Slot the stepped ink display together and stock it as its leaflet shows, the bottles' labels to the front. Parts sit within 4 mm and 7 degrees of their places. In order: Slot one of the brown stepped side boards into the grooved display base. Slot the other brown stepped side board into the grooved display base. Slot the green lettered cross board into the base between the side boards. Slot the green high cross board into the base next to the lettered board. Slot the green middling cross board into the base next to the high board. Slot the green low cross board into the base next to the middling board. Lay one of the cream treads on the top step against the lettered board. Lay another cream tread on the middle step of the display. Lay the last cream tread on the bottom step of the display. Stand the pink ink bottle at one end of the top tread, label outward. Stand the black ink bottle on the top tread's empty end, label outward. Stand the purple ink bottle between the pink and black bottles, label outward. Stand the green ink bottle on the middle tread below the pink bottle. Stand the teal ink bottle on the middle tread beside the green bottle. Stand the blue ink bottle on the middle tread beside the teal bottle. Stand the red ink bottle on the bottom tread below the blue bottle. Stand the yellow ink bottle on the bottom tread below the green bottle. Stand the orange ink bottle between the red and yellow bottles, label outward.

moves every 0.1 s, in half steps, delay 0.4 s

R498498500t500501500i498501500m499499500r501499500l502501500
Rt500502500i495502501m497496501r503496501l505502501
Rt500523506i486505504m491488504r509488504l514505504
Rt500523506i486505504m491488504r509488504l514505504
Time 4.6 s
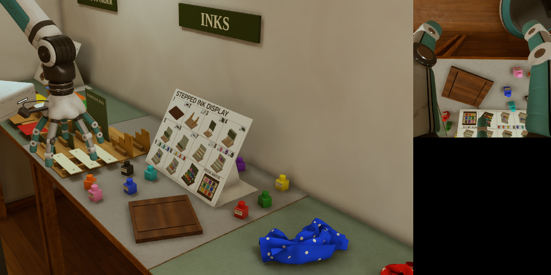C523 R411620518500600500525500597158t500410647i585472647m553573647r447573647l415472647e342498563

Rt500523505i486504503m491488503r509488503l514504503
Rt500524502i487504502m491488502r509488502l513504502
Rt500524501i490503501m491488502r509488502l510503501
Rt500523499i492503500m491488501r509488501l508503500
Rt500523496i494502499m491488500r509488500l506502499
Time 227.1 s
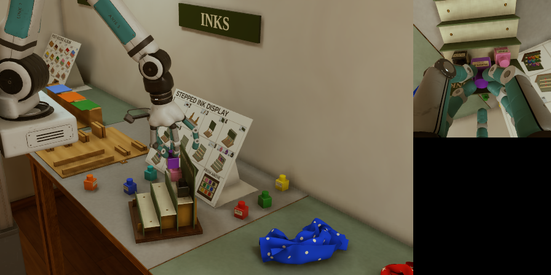C523 R478633543514599505569486571054t500475647i515494647m509512648r462553647l484496648e400496547

R498508501
R498522501
R500538503
R500548503500502500500
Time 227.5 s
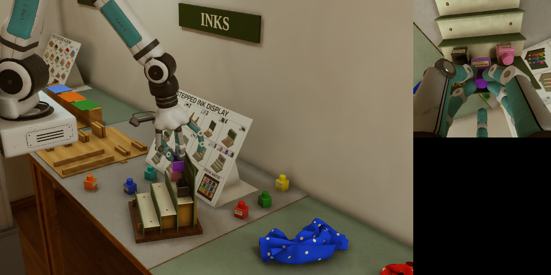C523 R480634543515599505568486572054t500475647i515494647m509512648r462553647l484496648e403497547

R500548503
R501542502
R500528500
R500516500
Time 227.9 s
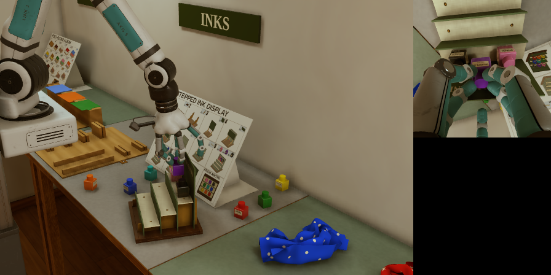C523 R480639543515599505568486572054t500475647i515494647m509512648r462553647l484496648e407498546

R500508500
hold
Ri500501500m498500499l503500498
Ri501502499m497500498l505500497
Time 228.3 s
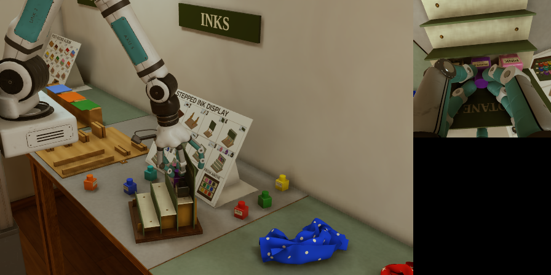C523 R481648543515599505569486571054t500475647i515494647m509512648r462553647l484496648e415502546

Ri506500500m502505500l495497500
Ri506499500m503505500
Ri506497500m504505500l494498500
Rm502502500l494499500
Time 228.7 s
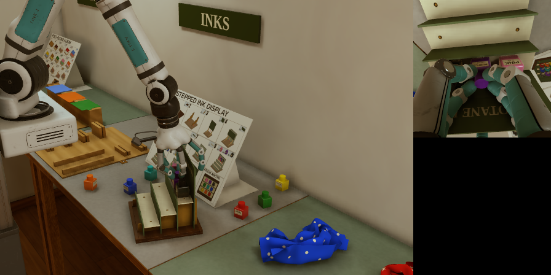C523 R481649544515599505569486571055t500475647i516494647m510512648r462553647l484495648e416502546

Ri502499500m500499500l497499500
Rl499500500
hold
Rl500500499
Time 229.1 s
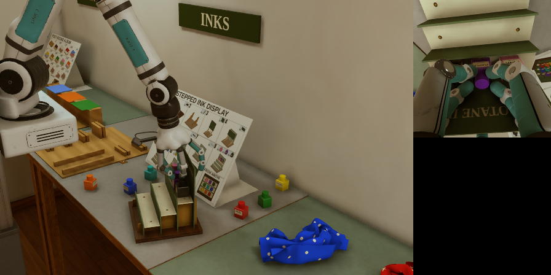C523 R481649544515599505569486571058t500475647i522493647m513517647r462553647l479493647e416502546

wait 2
R496488498
R496474498
R493456498
R490442498
R490436498
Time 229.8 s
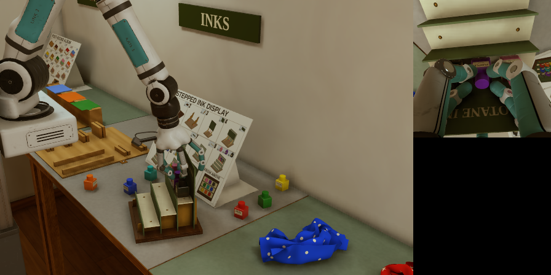C523 R481649544515599505569486571058t500475647i523492647m512516647r462553647l477493647e416502546

R490440498
R493456498
R496472498
R500486500
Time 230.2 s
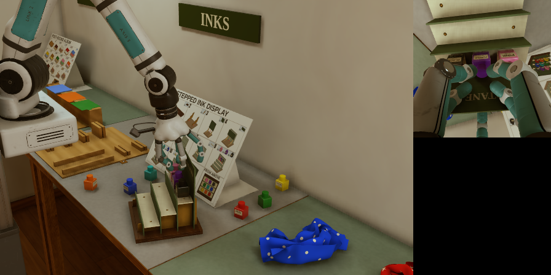C523 R480641543515599505569486571058t500475647i523492647m512516647r462553647l477493647e408499546

hold
hold
R499500498
hold
